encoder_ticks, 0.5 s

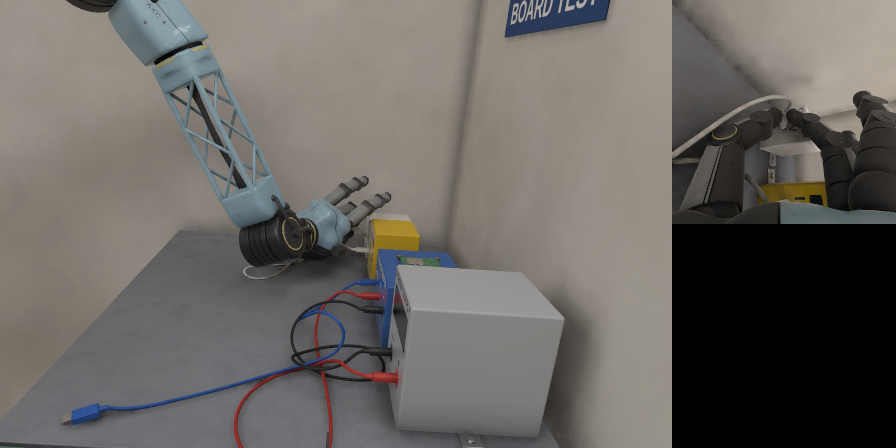R joints -9 86 -19 73 -23 -68 49, 1024 86 61, 88 45 -16, 31 -30 90, 3, tips 0 -14 176, 30 95 176, 0 12 178, -30 95 176. Torso joints 682. Camera 413 -744 378, 55 79 -29, 83 -55 7
1946,3025,1837,2879,1788,1279,2610,3,0,-14,176,30,95,176,0,12,178,-30,95,176,682

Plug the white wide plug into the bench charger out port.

1948,3029,1838,2869,1786,1283,2612,0,0,-4,172,30,95,176,0,-3,171,-30,95,176,682
